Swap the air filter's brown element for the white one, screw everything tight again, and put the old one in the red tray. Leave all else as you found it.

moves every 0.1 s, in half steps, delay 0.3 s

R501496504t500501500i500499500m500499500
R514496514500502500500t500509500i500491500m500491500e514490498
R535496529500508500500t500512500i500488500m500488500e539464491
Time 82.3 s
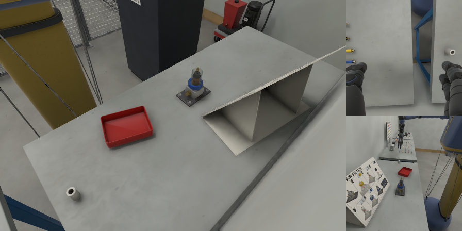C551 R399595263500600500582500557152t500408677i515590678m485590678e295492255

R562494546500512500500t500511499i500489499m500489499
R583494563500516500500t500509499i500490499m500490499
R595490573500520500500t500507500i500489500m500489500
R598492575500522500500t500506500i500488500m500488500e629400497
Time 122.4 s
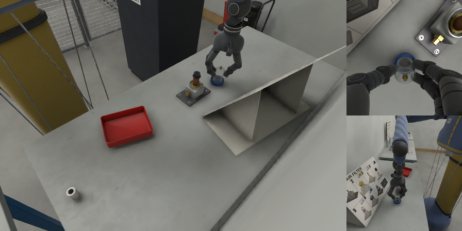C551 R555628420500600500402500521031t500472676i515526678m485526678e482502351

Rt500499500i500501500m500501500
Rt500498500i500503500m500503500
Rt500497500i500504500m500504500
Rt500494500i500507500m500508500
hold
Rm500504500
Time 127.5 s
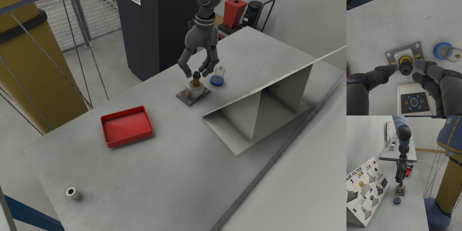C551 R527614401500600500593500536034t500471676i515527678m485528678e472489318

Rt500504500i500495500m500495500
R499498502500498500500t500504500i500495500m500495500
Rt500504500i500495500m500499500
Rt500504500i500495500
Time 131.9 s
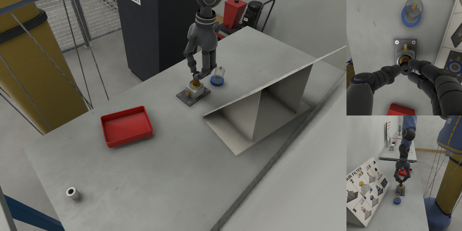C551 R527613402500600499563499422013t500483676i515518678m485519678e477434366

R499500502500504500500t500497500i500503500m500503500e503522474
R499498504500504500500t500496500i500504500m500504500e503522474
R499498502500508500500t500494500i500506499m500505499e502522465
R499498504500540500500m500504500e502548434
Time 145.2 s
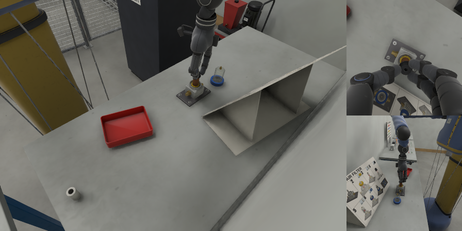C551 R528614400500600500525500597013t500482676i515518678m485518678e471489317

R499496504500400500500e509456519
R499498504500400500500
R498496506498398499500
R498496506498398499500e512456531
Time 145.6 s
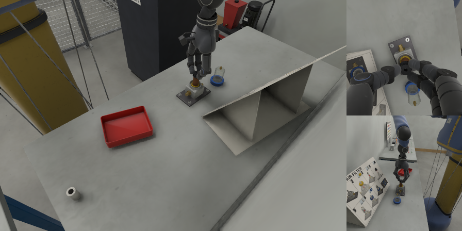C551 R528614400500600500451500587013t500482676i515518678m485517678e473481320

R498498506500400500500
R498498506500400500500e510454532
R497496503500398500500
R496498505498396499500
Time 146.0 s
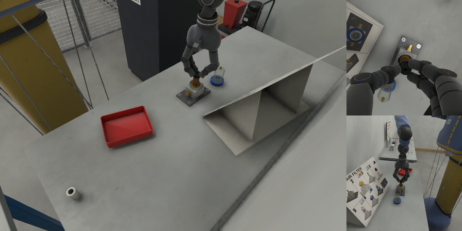C551 R528613401500600500405500530013t500482676i515518678m485517678e475471325

R496498505500396500500
R496498505500396500500e506454537
R497498503501396498500
R496498505501396498500
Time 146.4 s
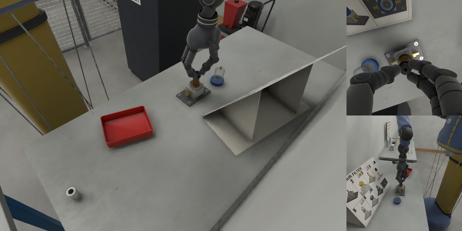C551 R528613402500600499411499454013t500482676i515518678m485517678e476461333

R497498503500394500500e504456545
R497498503500396500500
R497498503502394501500
R497498503502394501500
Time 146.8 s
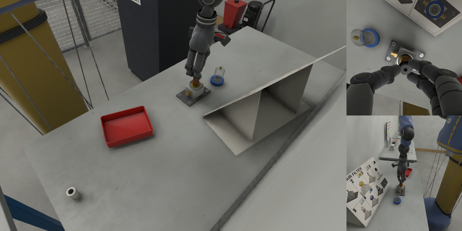C551 R528613402500600499469499405013t500482676i515518678m485517678e477450342

R496498501502400501500e501464552
R497498503500436500500
R499498504500476500500
hold
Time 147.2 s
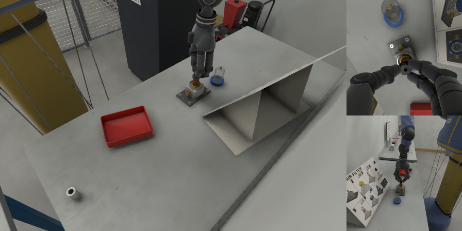C551 R527613402500600499547500412014t500482676i515518678m485517678e478441354

hold
Rt500511496i500490497m500490497e501516482
Rt500504499i500496499m500496499
R499498504502504501500t500499500i500501500m500501500e500522471
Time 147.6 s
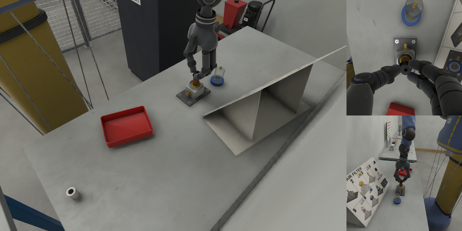C551 R527613402500600499563499423013t500482676i515518678m485517678e478439356

Rt500498500i500502500m500502500e501524469
R499498504500504500500t500497500i500503500m500503500
R499498502500512500500t500495500i500504500m500504500e501502502
R501498504501546498500t500494500i500505500m500507500
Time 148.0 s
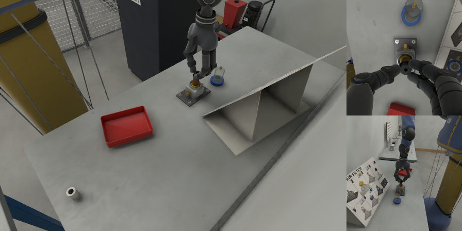C551 R527613402499600500562500422016t500481677i515520679m485519679e477442351

R501498502500584500500
R500498500500602500500m500503500
R500498500500606500500e500546456
R500498500498604499500m500499500
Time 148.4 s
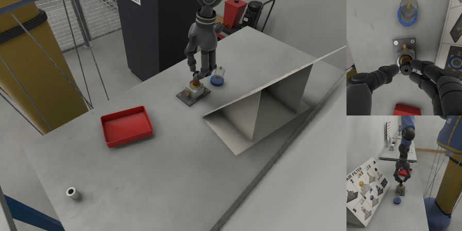C551 R527613402500600500541500409026t500475677i515524679m485524678e477445347

R501498502498604499500
R501498502498604499500i500499500
R502500501500606500500
R502500501500604500500
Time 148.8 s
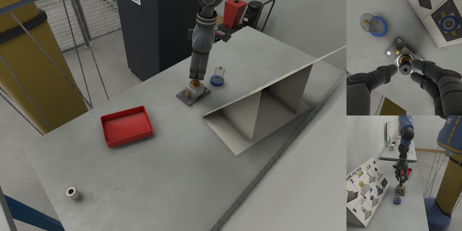C551 R528613402500600500464500407029t500474677i515526679m485525678e477455337

R500498500500606500500e497550474
R498498499498604499500
R498498499498602499500
R499498502500600500500
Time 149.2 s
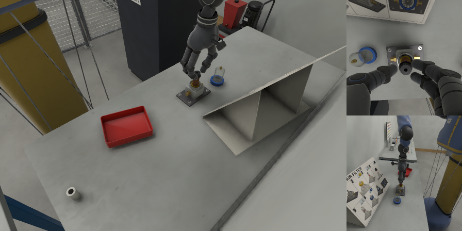C551 R528613402500600500408500460029t500474677i515525679m485525678e476466328

R499498502500600500500e495548482
R498500499499600502500
R498498501500600500500
R496500501498600499500e494544486
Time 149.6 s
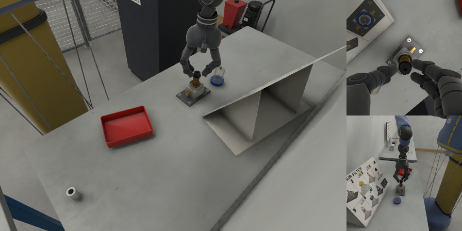C551 R528613401500600500406500535029t500474677i515525679m485525678e474476322

R496498501498600501500
R498498501499600502500
R497498503500600500500e491542487
R498498501498600499500
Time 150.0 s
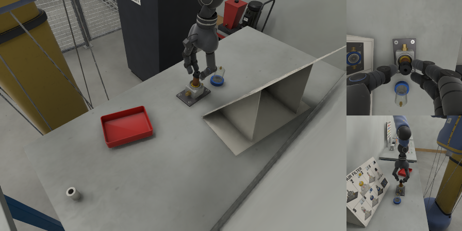C551 R528613400500600500456500590029t500474677i515525679m485525678e472485318

R495500503498600499500
R496500505500596500500e492536491
R496498505500596500500
R497496503500596500500
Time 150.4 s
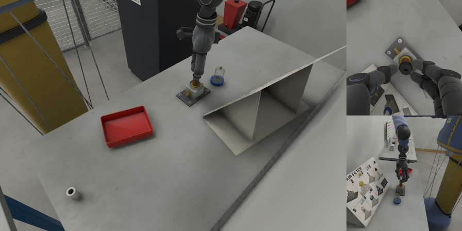C551 R527613400500600500530500595029t500474677i515525679m485525678e470494316

R496498505500592500500
R499500504498558499500
R499500504498522501500
hold
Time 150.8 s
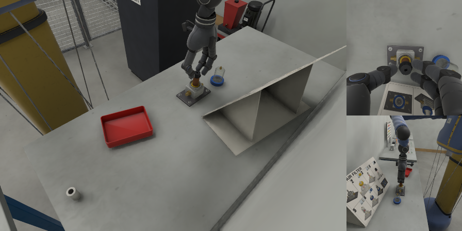C551 R527613400500600500586500551029t500474677i515525679m485525678e469502314

hold
Rt500503500i500495500m500496500e502484499
R498498501500498500500t500505500i500494500m500494500e502476499
Ri500494500e507470504
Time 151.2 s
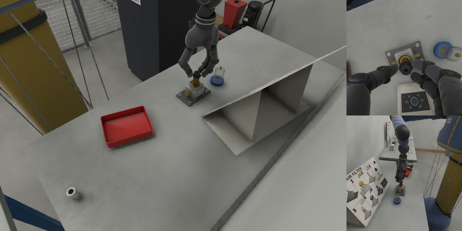C551 R527613401500600499594501535029t500474677i515525679m485525678e469503315

R499498502500498500500t500505500i500494499m500494499e504474501
Rt500505500i500499499m500494499e499498498
R499496502500496500500t500505500m500498500
R498498501t500502499i500496499m500498499e498516499
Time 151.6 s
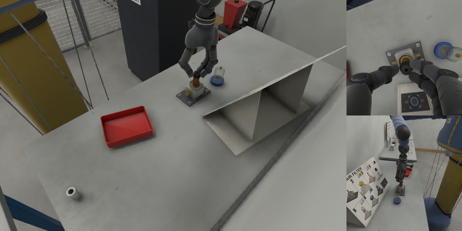C551 R527613401500600499593500536019t500478677i515520679m485520679e470497316

R497498503500492500500t500506497i500492498m500495498
R499498502500458500500t500509496i500489497m500491497
R501498502500422500500t500510496i500489496m500490496
R499498502500408500500t500511495i500488496m500490496e508468509
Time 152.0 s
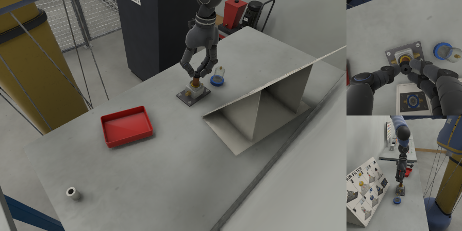C551 R527613400500600500592500538016t500481677i515520678m485519678e470499315

R499498502500404500500t500513495i500488496m500489496
R499498502500402500500
R501498502500402500500t500513495e509464513
R501498502498400499500
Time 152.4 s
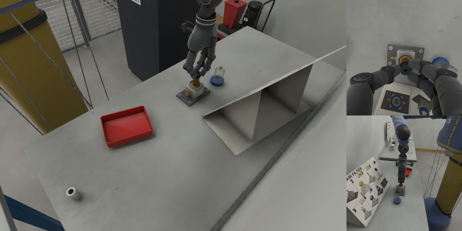C551 R527613400500600500558500582014t500482676i515518678m485518678e471492316

R501498504498398499500
R501498504500400500500e509460519
R501498504500400500500
R500498506500400500500
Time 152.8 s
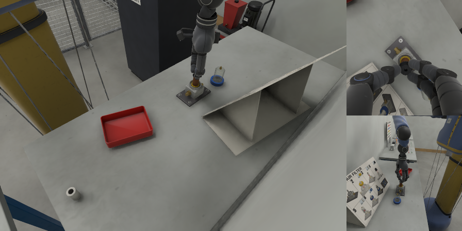C551 R528613400500600500487500599014t500482676i515518678m485518678e472484319

R500498506500400500500e511458528
R498498506501400498500
R498498506499400498500
R498498506500396500500
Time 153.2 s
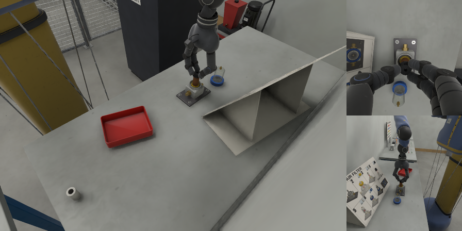C551 R528613401499600500422499563014t500481676i515518678m485517678e474474324

R498498506500396500500e508456536
R498498508501394498500
R496498507501396498500
R496498505500396500500e505454539
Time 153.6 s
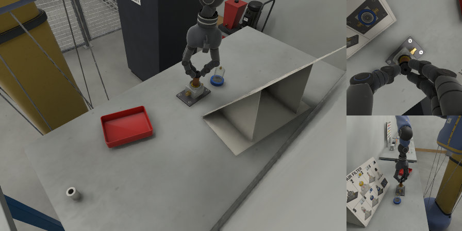C551 R528613401499600500400499490014t500481676i515517678m485517678e476464330

R496498505500394500500
R496498505502394501500
R494498505502396501500
R495498503502394501500e503458549
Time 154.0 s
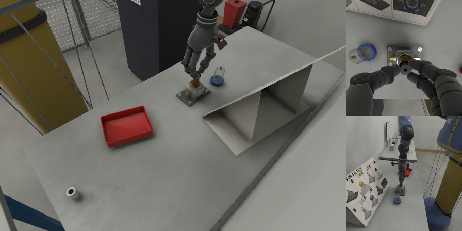C551 R528613402500600499437499422014t500481676i515518678m485517678e477453339

R495498503502396501500
R495500503500394500500
R496498501501402498500
R498496501502440501500
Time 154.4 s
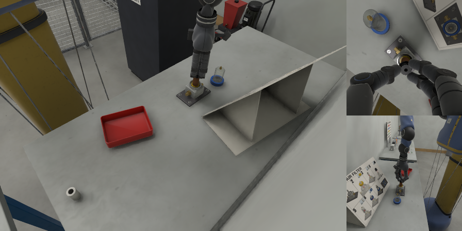C551 R528613402499600499512499401013t500482676i515518679m485517678e478443350

R498494501e501508490
R499492502e500518471
R499492502e500516473
Rt500509496i500489496m500490496e500512485
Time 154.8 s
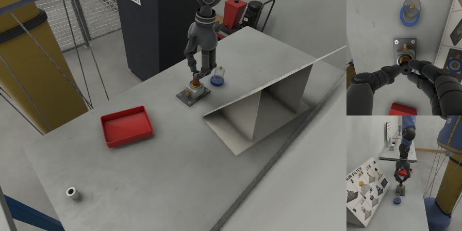C551 R527613402500600499563500423013t500483676i515518679m485518678e477439355

Rt500507497i500491496m500491496
Rm500491497
R499496502i500492497m500492497
Rt500509497
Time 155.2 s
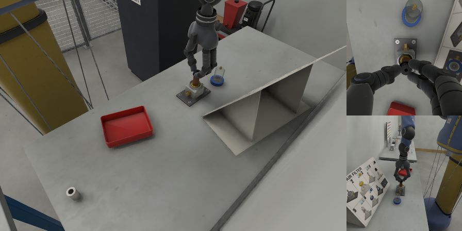C551 R527612402500600500563500422013t500482676i515518679m485518678e477441352

hold
hold
R500498500
hold
hold
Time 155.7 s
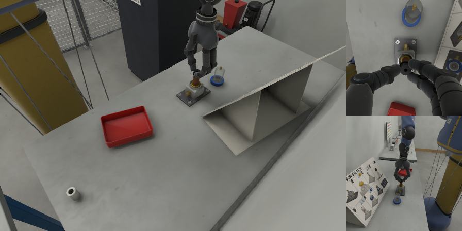C551 R527612402499600500563500422014t500482676i515518678m485517678e477440352

R496494501
R488476492500506500500e492506456
R478462481500512500500e483516414
R458478459501520498500e478528396
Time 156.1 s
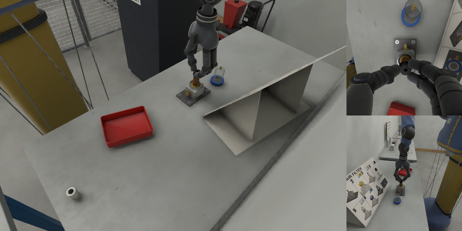C551 R527612402499600500563500422014t500482676i515518678m485517678e477440352

R439506439500526500500t500511496i500490497m500491497e475526405
R429536429500530500500t500512495i500489496m500490496
R430560432500534500500t500509497i500492497m500492497
R439582445499536502500t500508497
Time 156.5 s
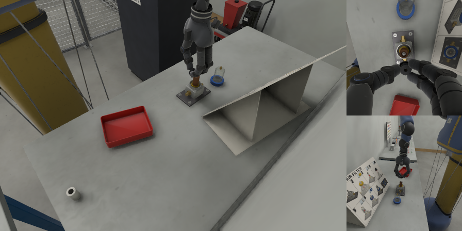C551 R519608393500600500551500414013t500482676i515518678m485517678e472443332

R454596458498534501500
R472590475498528499500t500510496i500491496e498596458
R486572490500520500500t500511496i500490496m500490496e491606454
R494548498500510500500t500513495i500489496m500489496e487594459
